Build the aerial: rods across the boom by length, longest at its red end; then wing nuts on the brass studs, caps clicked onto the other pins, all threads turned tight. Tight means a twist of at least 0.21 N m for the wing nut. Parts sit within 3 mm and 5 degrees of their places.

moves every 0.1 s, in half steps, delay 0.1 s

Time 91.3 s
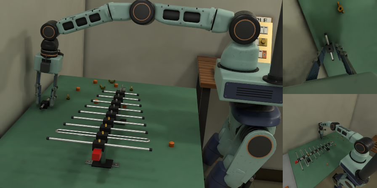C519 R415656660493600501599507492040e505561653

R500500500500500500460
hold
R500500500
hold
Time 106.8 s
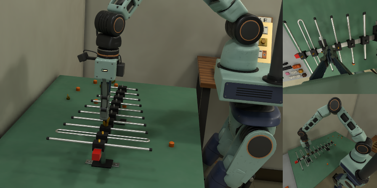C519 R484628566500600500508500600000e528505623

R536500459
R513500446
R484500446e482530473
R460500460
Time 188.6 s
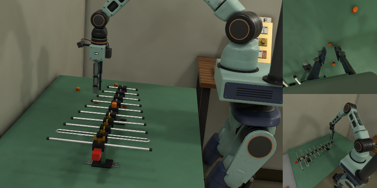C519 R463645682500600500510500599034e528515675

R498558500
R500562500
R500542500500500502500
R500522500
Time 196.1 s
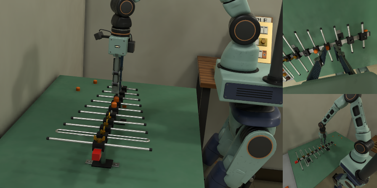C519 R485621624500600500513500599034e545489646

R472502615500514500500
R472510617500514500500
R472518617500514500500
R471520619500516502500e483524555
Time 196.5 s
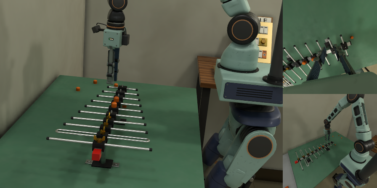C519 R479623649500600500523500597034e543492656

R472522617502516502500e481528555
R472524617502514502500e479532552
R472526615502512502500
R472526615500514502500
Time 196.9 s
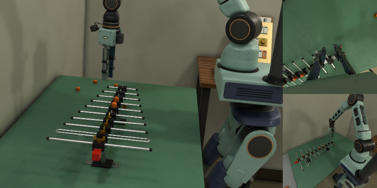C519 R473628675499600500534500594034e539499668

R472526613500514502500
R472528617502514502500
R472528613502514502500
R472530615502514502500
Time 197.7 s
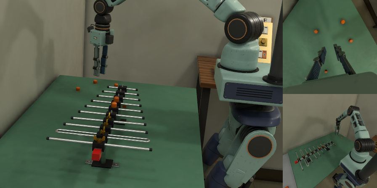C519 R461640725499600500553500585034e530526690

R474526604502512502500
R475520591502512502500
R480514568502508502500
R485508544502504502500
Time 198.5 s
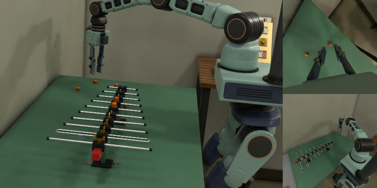C519 R455646747499600501561500579034e526552698

hold
hold
R502530500
R500560502
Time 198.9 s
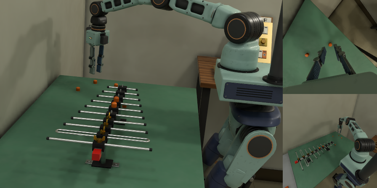C519 R455648747499600501561500579034e525553698

R498564502
R498544500
R500522500
hold
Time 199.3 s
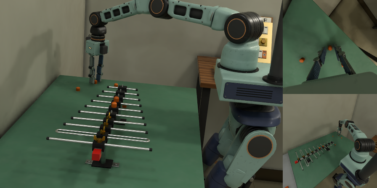C519 R455658747499600501561500579034e524562698

hold
hold
R500500500500500500466
hold
hold
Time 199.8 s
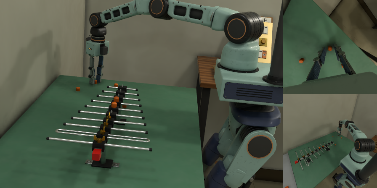C519 R455658747499600501561500579028e525562698

hold
hold
hold
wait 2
R505476485
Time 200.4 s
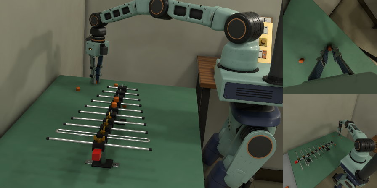C519 R455658747499600501561500579017e525562698

R512452463
R523440438e518372490
R531448417
R536454402
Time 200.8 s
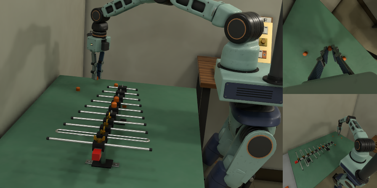C519 R458649738498600502561500579017e528536695

R538456391
R539460387
R541464389
R540468385
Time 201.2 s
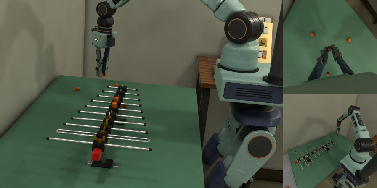C519 R466639715498600502561500580017e533514683

R538468385498500498500
R538470385
R540470385
R538470385e531450446
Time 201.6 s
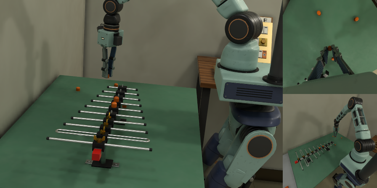C519 R474632690498600502561500580017e539500669

R538470385
R539472387498500500500
R538472385
R534472392
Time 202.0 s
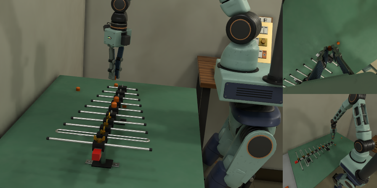C519 R483625665497600502561500580017e547490656

R532474403
R524478425
R516484449
R509492474
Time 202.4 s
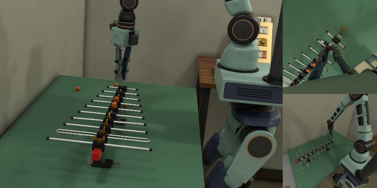C519 R489620646497600502560500580017e552485648

R502498491
hold
hold
R498522500
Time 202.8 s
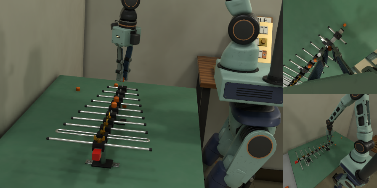C519 R490619644498600502561500580017e553485648

R498542500
R498542500
R500530500
R500520500
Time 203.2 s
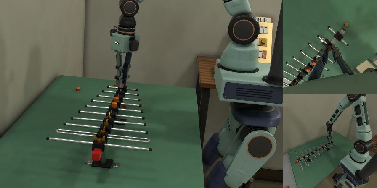C519 R490627644498600502560500580017e547489648

R500512502
R500506500
R500502500
hold
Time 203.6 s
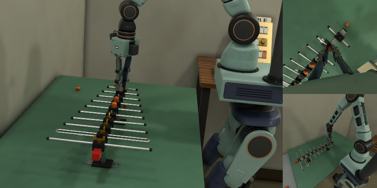C519 R490629644497600502560500580017e546489649

hold
R500500500500500500510
hold
hold
hold
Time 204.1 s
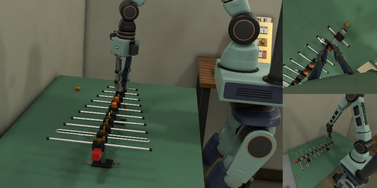C519 R490629644498600502560500580027e546489649

R500492500500500498500
R498480500497500497500
R498478500497502497473
R498488502
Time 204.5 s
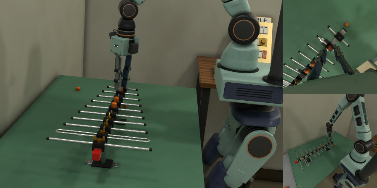C519 R490626644499600501561500579027e547488649

hold
R500500498
hold
hold
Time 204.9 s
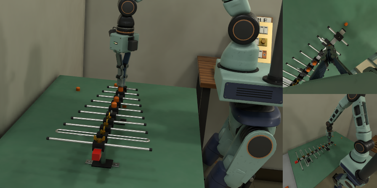C519 R489625644500600500561500579000e547488649

R500504500
R500510500
R500510500
R500506502
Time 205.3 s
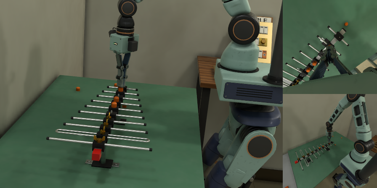C519 R489626644500600500561500579000e546489649

hold
hold
R500514500
R500522500
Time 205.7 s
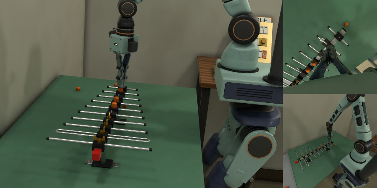C519 R489626644499600500561500579000e546489649

R500528502
R500532502
R500534502
hold
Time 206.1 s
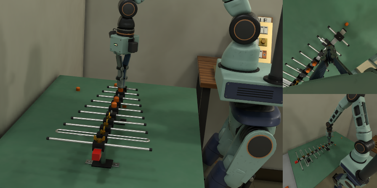C519 R489627644499600501561500579000e546489649

hold
R500512502
R501492504500498498528
R500474516500496498500
R498464535500494500500
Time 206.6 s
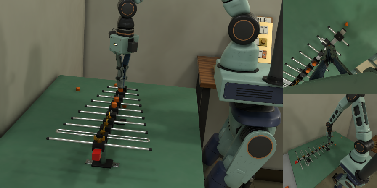C519 R489625644500600500560500580009e548488650

R493478569500490500500e512496538
R487498601500484500500
R488514621500480500500
R490524623500480500500
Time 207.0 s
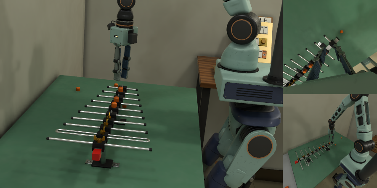C519 R487622661500600500553500585034e549489660

R490530621500480500500
R489534619502480500500
R490536621502480500500
R489538619502480502500
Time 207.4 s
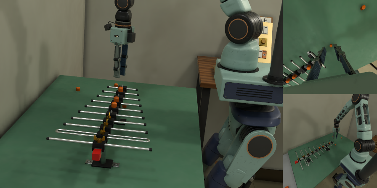C519 R485629688500600500539500592034e545498675

R489538617502480502500
R487538618502480502500
R487540618502480500500e495564573
R488538615502480500500e497568570
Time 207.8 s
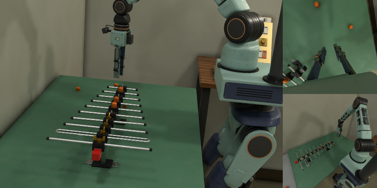C519 R482637714500600500524500597034e543510690

R490536611502482502500e497566560
R491530598502484502500
R493522569500488502500
R495514544502492502500
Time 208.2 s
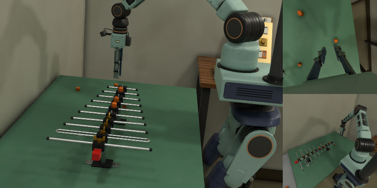C519 R481645736500600499512501599034e543524702

R496506519
hold
R500500500500500500500
hold
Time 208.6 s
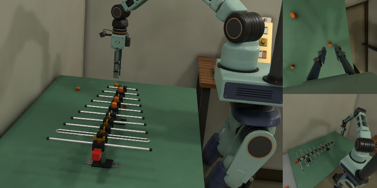C519 R480646740500600500509500600034e542526703

hold
R500530498
R500556498
R498558500
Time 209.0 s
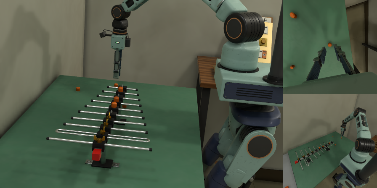C519 R480650740500600500509500600034e541529704

R498542502
R500524500
hold
hold
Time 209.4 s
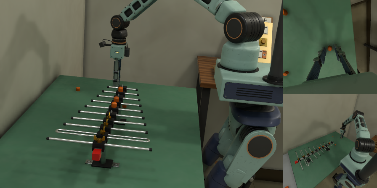C519 R480658740500600500509500600034e540533705

hold
R500500500500500500466
hold
hold
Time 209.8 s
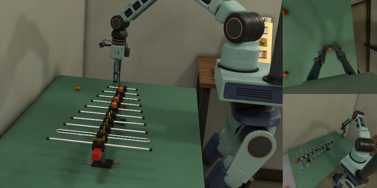C519 R480658740500600500509500600027e540533705

hold
hold
hold
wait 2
R502474481
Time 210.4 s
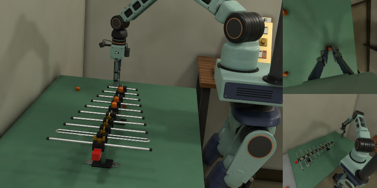C519 R480658740500600500509500600017e540533705

R505448458
R509434428
R514440405
R514444388
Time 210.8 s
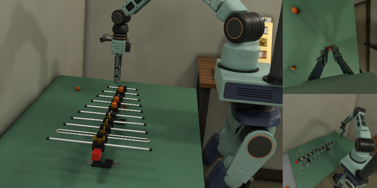C519 R481647729499600501509500600017e542517696

R515448382
R515454384
R515456384
R515458382e520448442
